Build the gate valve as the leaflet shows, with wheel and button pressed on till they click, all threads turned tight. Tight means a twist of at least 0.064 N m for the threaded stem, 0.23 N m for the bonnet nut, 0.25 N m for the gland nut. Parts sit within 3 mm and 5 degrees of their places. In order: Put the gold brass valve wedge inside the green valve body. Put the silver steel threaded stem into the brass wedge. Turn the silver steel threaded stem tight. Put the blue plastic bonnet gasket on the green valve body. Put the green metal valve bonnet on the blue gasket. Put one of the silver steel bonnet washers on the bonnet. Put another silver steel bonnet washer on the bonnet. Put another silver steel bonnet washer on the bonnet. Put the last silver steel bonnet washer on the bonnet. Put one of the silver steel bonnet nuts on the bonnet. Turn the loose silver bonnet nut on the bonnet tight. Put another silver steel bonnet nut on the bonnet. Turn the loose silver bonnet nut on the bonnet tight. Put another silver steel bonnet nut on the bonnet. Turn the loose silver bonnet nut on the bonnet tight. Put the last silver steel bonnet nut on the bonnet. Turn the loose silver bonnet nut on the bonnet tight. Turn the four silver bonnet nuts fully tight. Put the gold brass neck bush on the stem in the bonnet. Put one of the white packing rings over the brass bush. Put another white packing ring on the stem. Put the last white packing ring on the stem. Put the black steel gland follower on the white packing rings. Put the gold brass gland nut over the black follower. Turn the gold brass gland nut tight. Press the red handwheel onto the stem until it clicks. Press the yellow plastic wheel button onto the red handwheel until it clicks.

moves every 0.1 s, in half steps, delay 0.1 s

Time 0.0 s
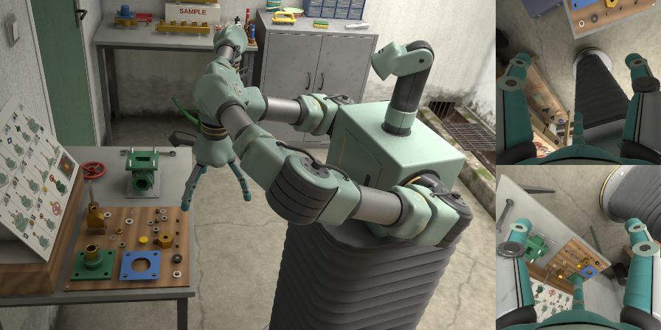C535 R499663549500600500533500406142t500418647i571541647m429541647e499615481 L494655448500600500467500594142t500582647i571459647m429459647e533605390

R503498498 L503498498
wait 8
Rt500501500i499500500m501500500 L507498496
Rt500509500i492496500m508496500 L529498474500494500500
Rt500512500i490494500m510494500 L556496448500488500500
Rt500511500i491494500m509494500 L580496422500482500500
Rt500508499i491495499m509495499 L593498408500482500500
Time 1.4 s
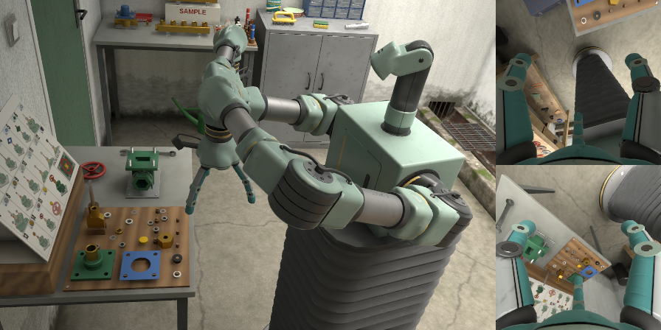C535 R498663549500600500533500406128t500428647i562536647m438536647e499615481 L500655442500600500463500593142t500582647i571459647m429459647e537605380

Rt500506500i491495500m509495500 L598498405500480500500
R503496501t500505500i491495500m509495500 L598498405500482500500
Rt500506500i490494500m510494500 L597498408500482500500
Rt500507500i490494500m510494500 L597498408500482500500
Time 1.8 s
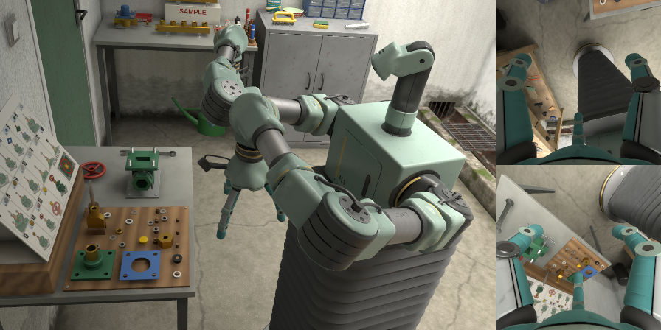C535 R499662549500600500533500406108t500436647i552530647m448530647e499615481 L517655425499600500452500588142t500582647i571459647m429459647e550607361

Rt500508500i490494500m510494500 L597498408499482498500e587520410
Rt500508500i490494500m510494500 L599496407499482498500
Rt500508500i490494500m510494500 L598498405499482498500
Rt500508500i490494500m510494500 L596498406499480498500
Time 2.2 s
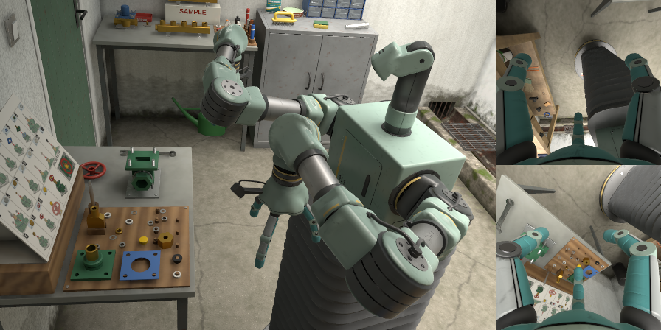C535 R499662549500600500533500406083t500445647i541524647m459524647e499615481 L534655409499600500443499582142t500582647i571459647m429459647e567610345

Rt500508500i489494500m511494500 L597498408499480498500
Rt500511500i489494500m511494500 L597498411499482498500
Rt500512500i491495500m509495500 L591498417500482500500
Rt500512500i495497500m505497500 L581498424500482500500
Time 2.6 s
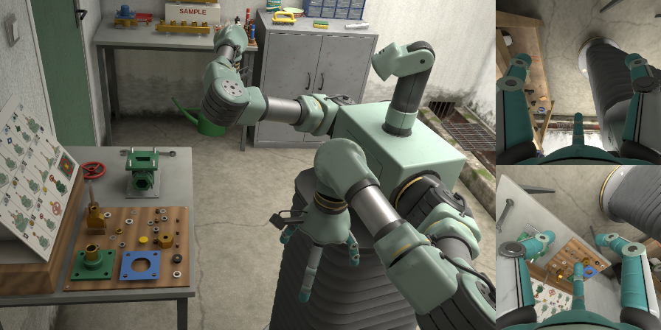C535 R499662549500600500533500406061t500454647i530518647m470518647e499615481 L549655394499600500434500575142t500582647i571459647m429459647e584613336

Rt500512500i497498500m503498500 L568498437499482498500
Rt500505499i493496498m507496498 L553496452499484498500
Rt500519493i475485487m525485487 L531496473499488498500
Rt500503499i498499499m502499499
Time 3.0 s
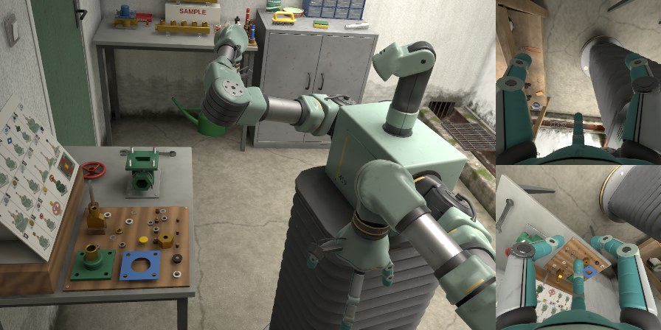C535 R499662549500600500533500406043t500468647i524514647m476514647e499615481 L562655381499600500426499568142t500582647i571459647m429459647e605618330

Rt500514496i487492494m513492494
Rt500495504i514508506m486508506
hold
Rt500493503
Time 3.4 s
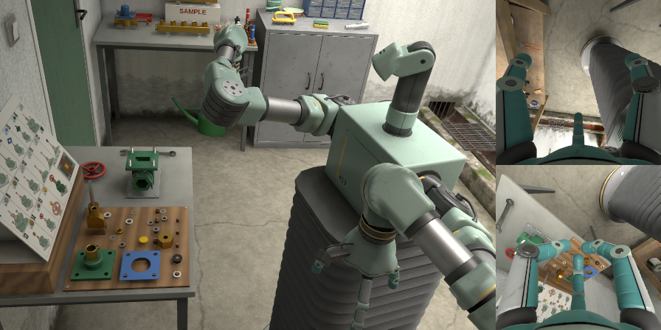C535 R498662549500600500533500406022t500477645i515508643m485509643e499615481 L563655380500600500425500566142t500582647i571459647m429459647e607618330

L504498502
R504498502
R505496504
hold
